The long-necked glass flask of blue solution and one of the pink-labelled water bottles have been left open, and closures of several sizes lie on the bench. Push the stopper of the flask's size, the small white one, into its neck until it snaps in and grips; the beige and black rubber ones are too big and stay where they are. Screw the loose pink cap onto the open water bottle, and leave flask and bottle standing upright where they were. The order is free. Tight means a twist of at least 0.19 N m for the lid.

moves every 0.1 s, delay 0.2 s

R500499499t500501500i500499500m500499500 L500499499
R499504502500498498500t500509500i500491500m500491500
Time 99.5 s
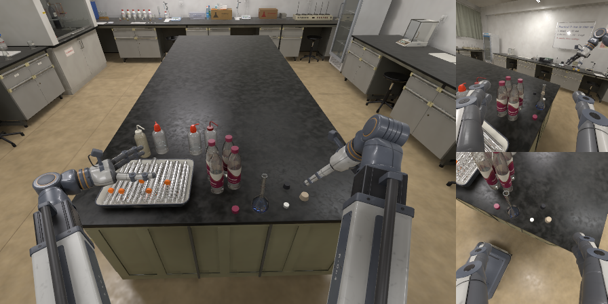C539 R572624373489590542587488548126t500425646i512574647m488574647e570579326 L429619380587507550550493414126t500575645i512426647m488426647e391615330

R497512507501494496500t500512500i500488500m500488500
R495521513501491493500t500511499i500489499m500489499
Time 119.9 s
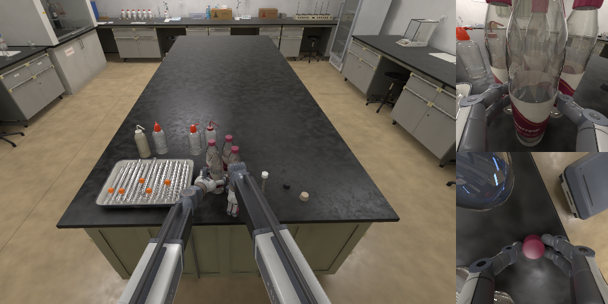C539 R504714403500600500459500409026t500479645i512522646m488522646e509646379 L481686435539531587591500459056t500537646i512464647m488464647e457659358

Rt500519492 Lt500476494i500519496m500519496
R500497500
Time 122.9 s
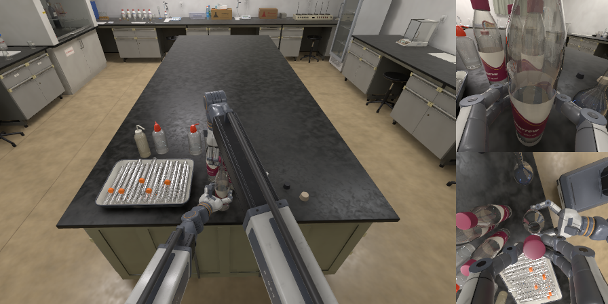C539 R485644412500600500474500404024t500481644i512522645m488522646e493587388 L489686410539531587591500459053t500535645i512466646m488465646e462657334

hold
R507506496499500500500 L501498498
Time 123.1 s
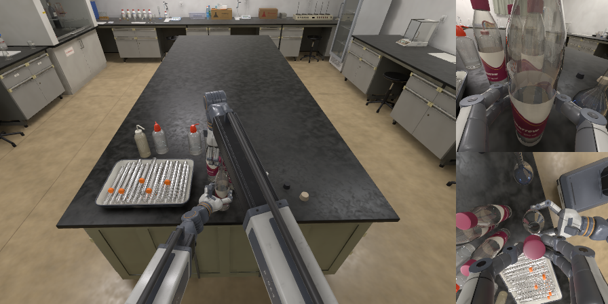C539 R485644412500600500474500404024t500481644i512522645m488522646e493587388 L489686410539531587591500459053t500535645i512466646m488465646e462657334

R514512493
R513513493499500500500
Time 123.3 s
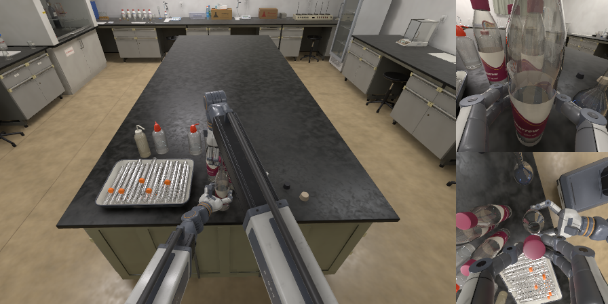C539 R485644411500600500474500403024t500481644i512522645m488522646e494588388 L489686410539531587591500459053t500535645i512466646m488465646e462657334

R507510496 L500498499
R502508498
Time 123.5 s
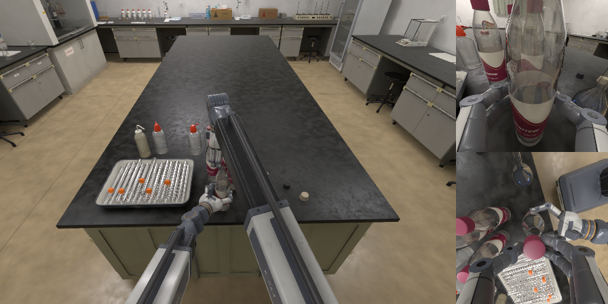C539 R488647410500600499474499404024t500481644i512522645m488522646e495590387 L489686409539531587591500459053t500535645i512466646m488465646e462657333

R501508499
R500508499
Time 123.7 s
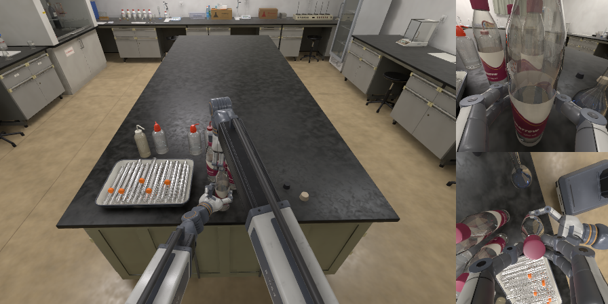C539 R489650410500600499474499404024t500481644i512522645m488522646e497593386 L489686409539531587591500459053t500535645i512466646m488465646e462657334

R500507499
R500505498501500500500
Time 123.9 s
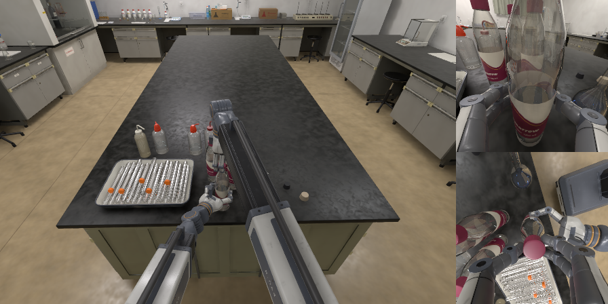C539 R489652410500600499474499404024t500481644i512522645m488522646e497595386 L489686409539531587591500459053t500535645i512466646m488465646e462657334

R500504498
R500502498501500500500
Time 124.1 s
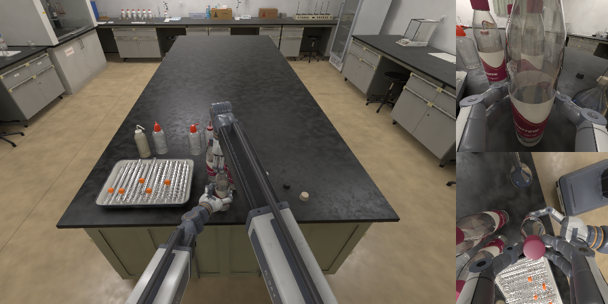C539 R489654410500600499474499404024t500481644i512522645m488522646e497596386 L489686409539531587591500459053t500535645i512466646m488465646e462657334

hold
hold
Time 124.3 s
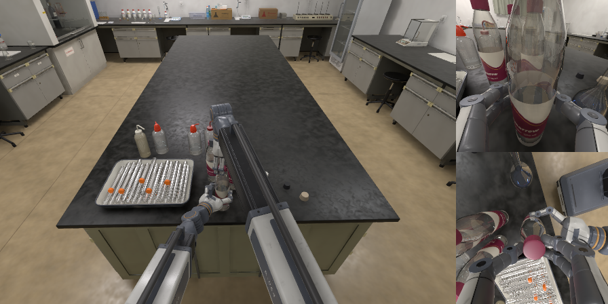C539 R489655409500600499474499404024t500481644i512521645m488522645e497597386 L489686409539531587591500459053t500535645i512466646m488465646e462657334

R500500499500508500500
R500500499500518500500
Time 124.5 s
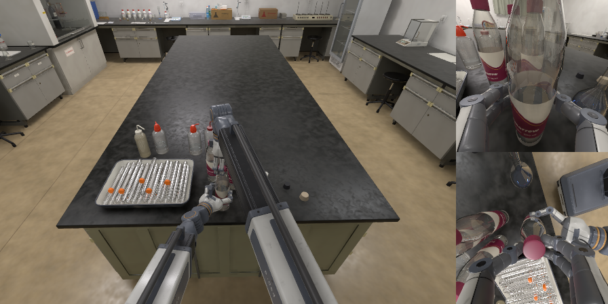C539 R489655410500600500474500404024t500481644i512521645m488522645e497597386 L489686410539531587591500459053t500535645i512466646m488465646e462657334

R501500499500532500500
R501500498500544500500
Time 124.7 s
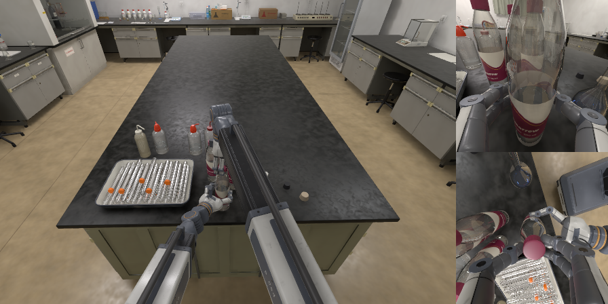C539 R489655410500600500470500405024t500481644i512521645m488522645e497597386 L489686410539531587591500459053t500535645i512466646m488465646e462657334

R501500498500551500500
R501500497500553500500
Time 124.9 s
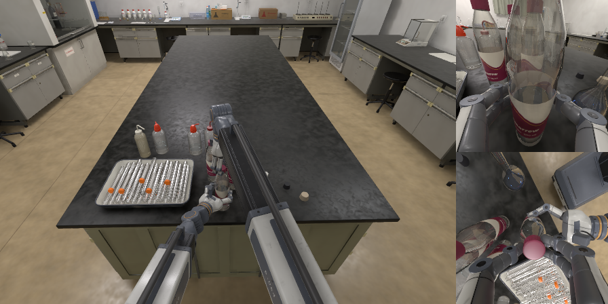C539 R489655409500600500443500418024t500481644i512521645m488522645e497597386 L489686410539531587591500459053t500535645i512466646m488465646e462657334

R501500497500553500500
R500500497500553500500
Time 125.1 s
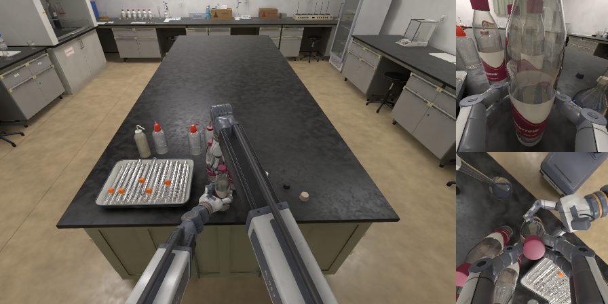C539 R490655409500600500423500437024t500481644i512521645m488522645e497597385 L489686410539531587591500459053t500535645i512466646m488465646e462657334

R500500498500553500500
R500500497500553500500
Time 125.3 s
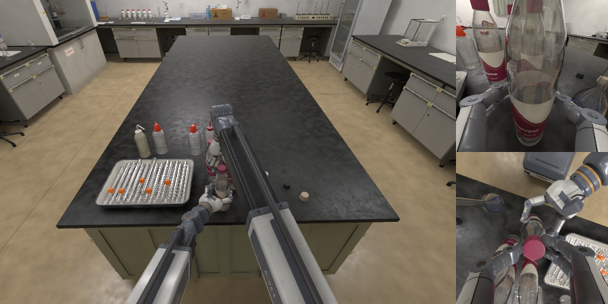C539 R490655409500600500404500470024t500481644i512521645m488522645e497597385 L489686409539531587591500459053t500535645i512466646m488465646e462657334

R500500497500553500500
R499500497500553500500
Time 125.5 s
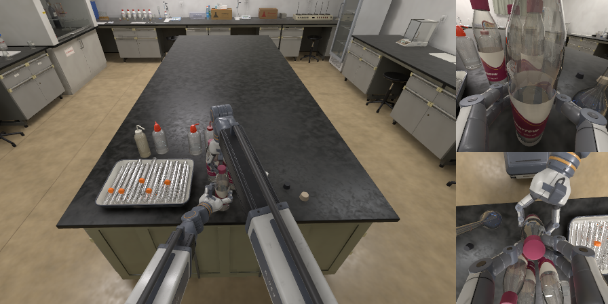C539 R490655409500600500402500518024t500481644i512521645m488522645e497597385 L489686410539531587591500459053t500535645i512466646m488465646e462657334

R499501498500553500500
R499500498500553500500
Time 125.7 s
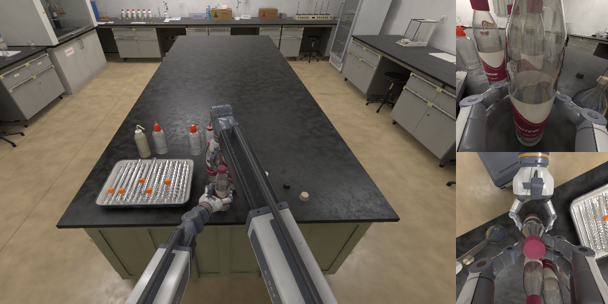C539 R490655408500600500411500545024t500481644i512521645m488522645e497597384 L489686409539531587591500459053t500535645i512466646m488465646e462657334

R498500498500553500500
R498500498500553501500
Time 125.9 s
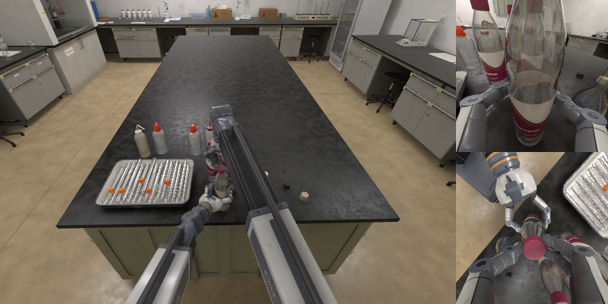C539 R489655408500600500442500581024t500481644i512521645m488522645e497597384 L489686410539531587591500459053t500535645i512466646m488465646e462657334

R498500498500552501500
R499500499499552500500
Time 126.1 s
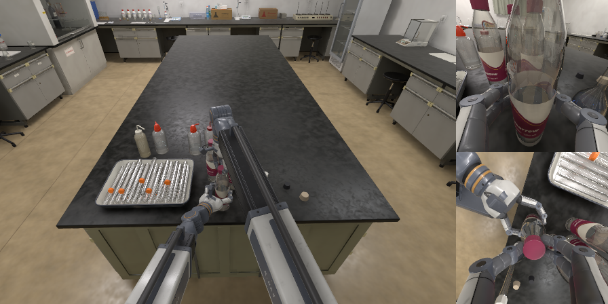C539 R489655408500600500468500595024t500481644i512521645m488522645e497597384 L489686410539531587591500459053t500535645i512466646m488465646e462657334

R498500499499552500500
R498500499500553500500
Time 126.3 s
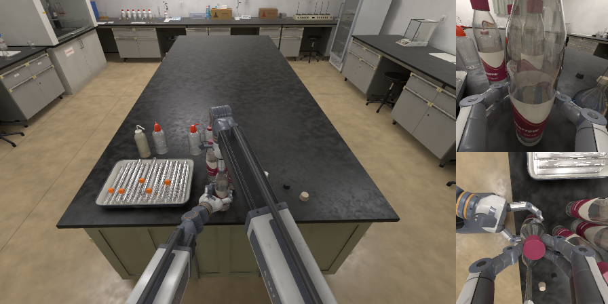C539 R489655408500600501505499600024t500481644i512521645m488522645e497597384 L489686409539531587591500459053t500535645i512466646m488465646e462657334

R499500499500553500500
R499500500500552501500
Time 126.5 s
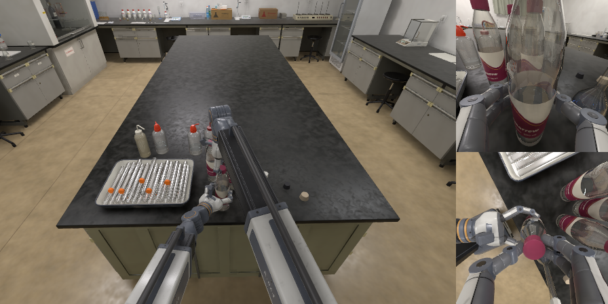C539 R488655408500600500551500586024t500481644i512521645m488522645e496597384 L489686409539531587591500459053t500535645i512466646m488465646e462657334

R499500500500552501500
R499500500500551501500
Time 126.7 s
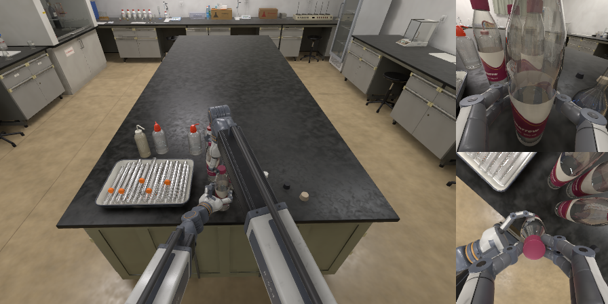C539 R488655408501600500573499568024t500481644i512521645m488522645e496597384 L489686409539531587591500459053t500535645i512466646m488465646e462657334

R499500500500542500500
R500500500500533500500
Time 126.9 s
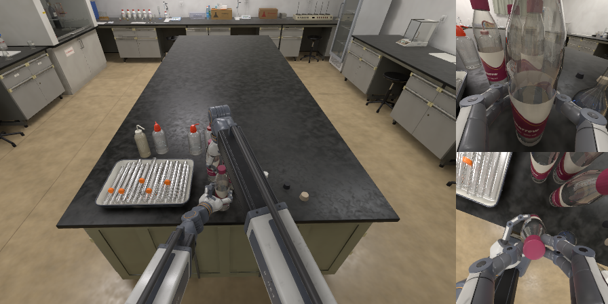C539 R488655409500600500596500527024t500481644i512521645m488522645e496597385 L489686409539531587591500459053t500535645i512466646m488465646e462657334

R500500499500528501500
R500500499500527501500 L500498499500499500500
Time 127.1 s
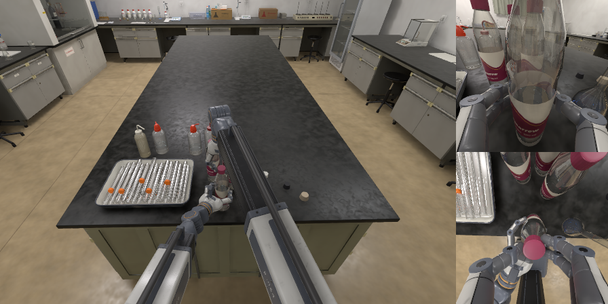C539 R488655409500600500600500504024t500481644i512521645m488522645e496597385 L489686409539531587591500459053t500535645i512466646m488465646e462657334

R500500500499527500500
R500500500499526500500
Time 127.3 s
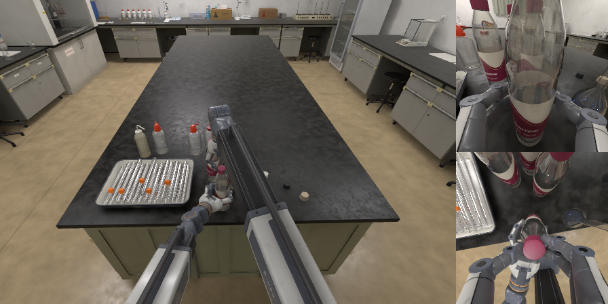C539 R488655409500600501598500479024t500481644i512521645m488522645e496597385 L489686409540531586591500458052t500535645i512466646m488465647e462657334

R500500499500517501500
R500500499
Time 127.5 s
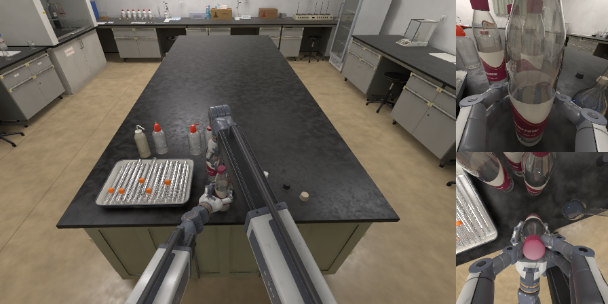C539 R488655409500600500594500465024t500481644i512521645m488522645e496597385 L489686409539531586591500458052t500535645i512466647m488465647e462657334

R500500499
hold
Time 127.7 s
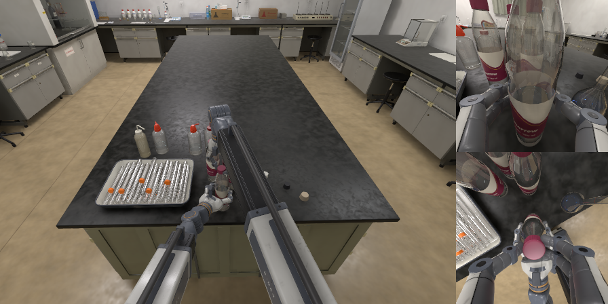C539 R488655409500600500588500452024t500481644i512521645m488522645e496597385 L489686409540531586591500458052t500535645i512465647m488465647e462657334

hold
Rt500509497i500492498m500491498
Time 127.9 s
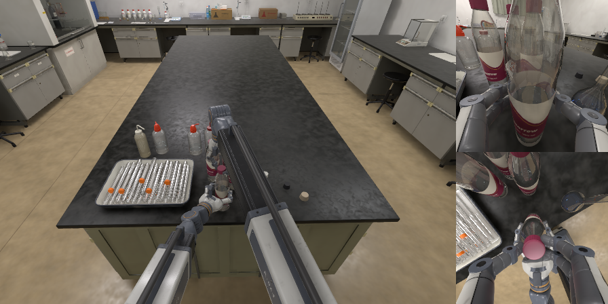C539 R488655409500600500588500453024t500481644i512521645m488522645e496597385 L489686409540531586591500458052t500535645i512465647m488465647e462657334

R500499499t500501500i500499500m500499500
Rt500499500i500501500m500501500
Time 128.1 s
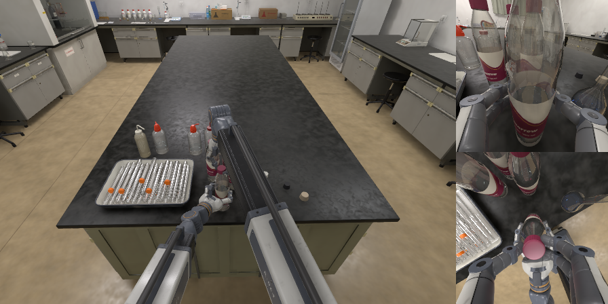C539 R488655409500600500588500453024t500481644i512521645m488522646e496597385 L489686409540531586591500458052t500535645i512465647m488465647e462657334

Rt500498500i500503500m500502500
R500499499500501500500t500497499i500505500m500503499
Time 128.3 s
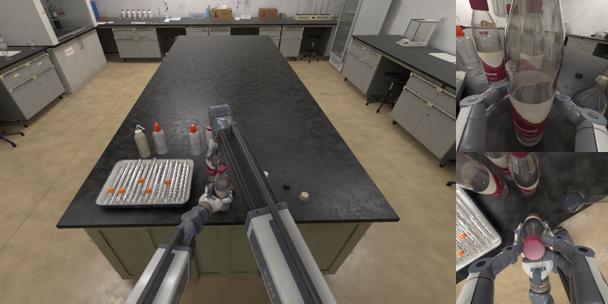C539 R488655409500600500588500452026t500479645i512521645m488523646e496597385 L489686409540531586591500458052t500535645i512465647m488465647e462657334

R500497499t500491500i500509500m500508500
R501486498t500484501i500516501m500514501
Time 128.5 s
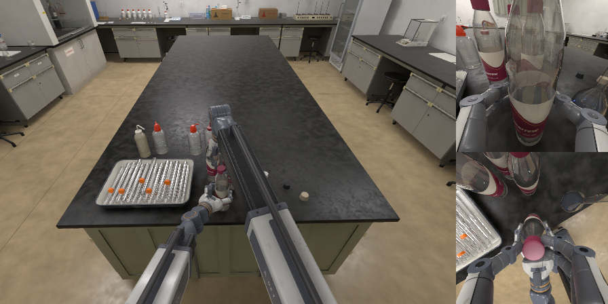C539 R488655409500600500588500452028t500478645i512522645m488524646e496597385 L489686409539531587591500459052t500535645i512465647m488465647e462657334

R503475496501499500500i500512501m500511501
R512471492506496499500
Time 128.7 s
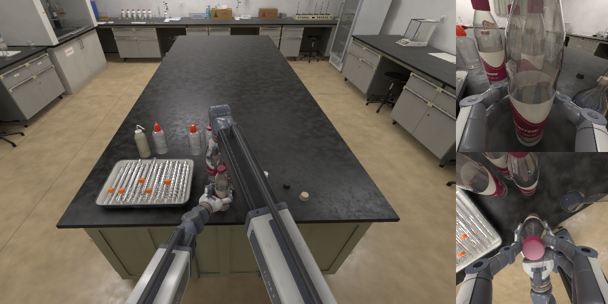C539 R488655409500600500587500451039t500472645i512528646m488529646e496596385 L489686409539531587591500459052t500535645i512465647m488465647e462657333

R521473488510492499500
R527479485513490499500
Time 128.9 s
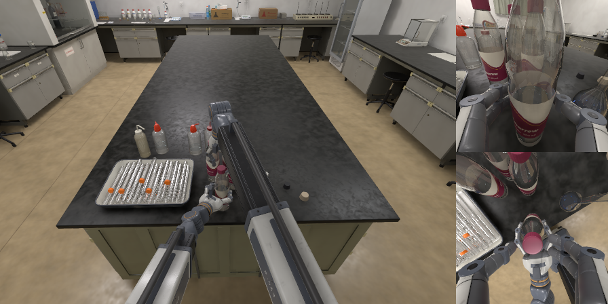C539 R489649409500600501588501452057t500463646i512537646m488536647e498591382 L489686409539531587591500459052t500535645i512465647m488465647e462657333

R530486485514489498500 L500498500
R530488485514488498500 L498497507
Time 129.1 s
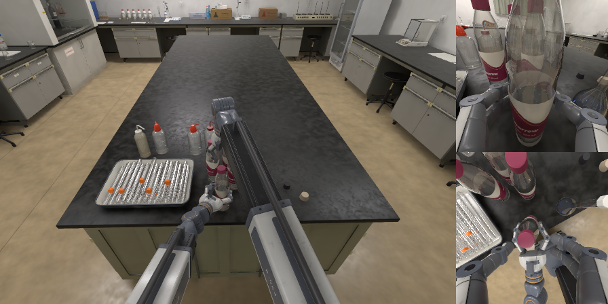C539 R494644406500600510591504459059t500461646i512538646m488537647e503588374 L489686409539531587591500459052t500535645i512465647m488465647e463657333

R530489485514488498500 L495495515
R530489485514489498500 L494495520
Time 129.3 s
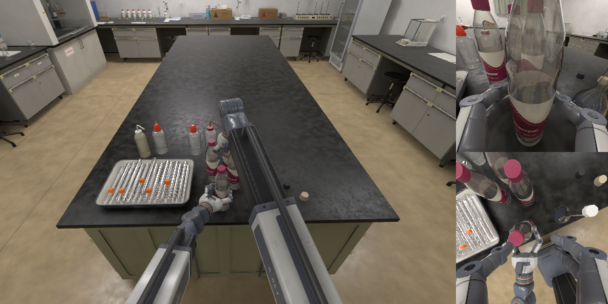C539 R499642404500598518593506465059t500461646i512538646m488537646e505587370 L489686410539531587591500459052t500535645i512465647m488465647e462657334

R529489485514489499500 L493497520
R527490486513490499500 L493498520
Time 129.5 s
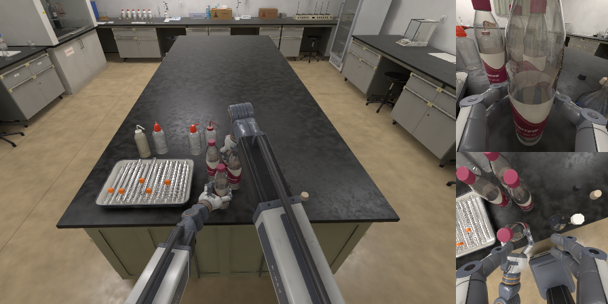C539 R505640401500596528596508474059t500461646i512538646m488537646e512587361 L488686413539531587591500459052t500535645i512465647m488465647e462657337

R524491488512491498500 L494497520
R518493491509493499500 L494497520
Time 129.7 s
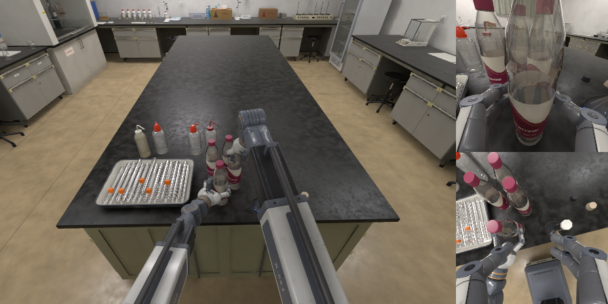C539 R512638399498593537598509483059t500461646i512538646m488537646e518587352 L486685417539531587591500459052t500535645i512465647m488465647e461657341

R512494493506496499500 L493498519
R506496496503498499500 L493499519
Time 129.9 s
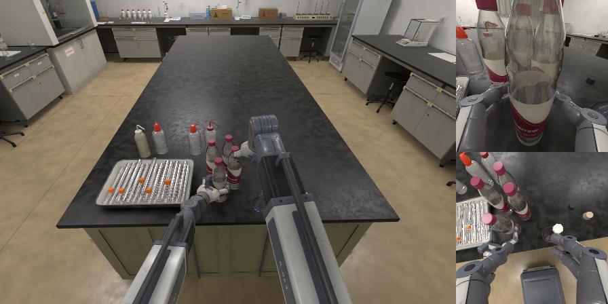C539 R517636396496589545599509491059t500461646i512538646m488537646e523588345 L485685422539531587591500459052t500535645i512465647m488465647e460657346

L494499519
L495500516
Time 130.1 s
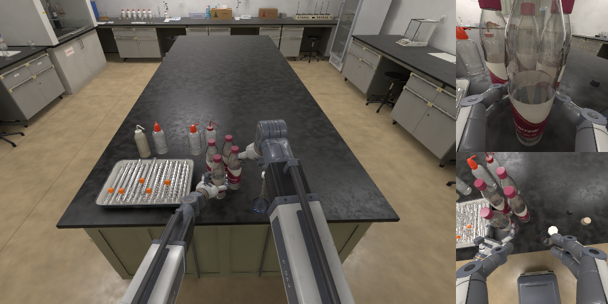C539 R519635395495587549599509494059t500461646i512538646m488537646e526589341 L484685427539531587591500459052t500535645i512465647m488465647e459657350

L496500512
R500499498 L497499506
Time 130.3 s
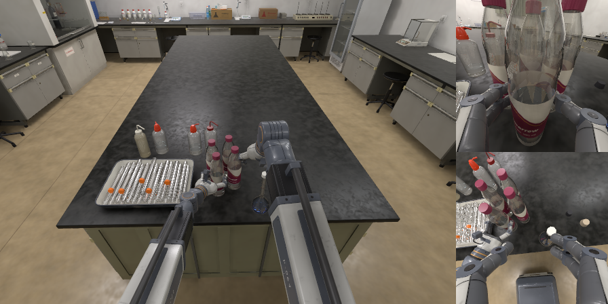C539 R520635395495587550600509495059t500461646i512538646m488537646e526589341 L482686431539531587591500459052t500535645i512465647m488465647e458658354

hold
hold
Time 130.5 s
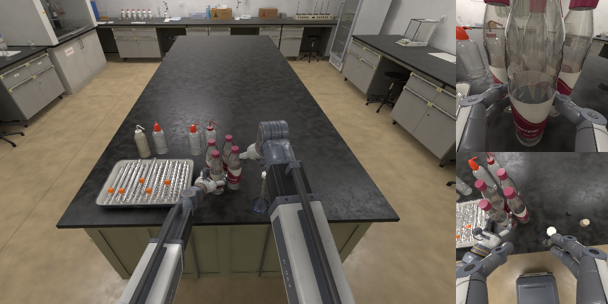C539 R520635395495587550599509495059t500461646i512538646m488537646e526589341 L481686434539531587591500459052t500535645i512465647m488465647e457658358

hold
L500499498t500488498i500510499m500510499
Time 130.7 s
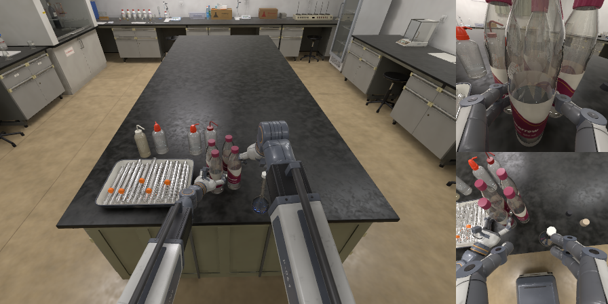C539 R520635395495587550599509495059t500461646i512538646m488537646e526589341 L481686434539531587591500459052t500535645i512465647m488465647e457658358

Lt500499500i500501500m500501500
Lt500501500i500498500m500499500
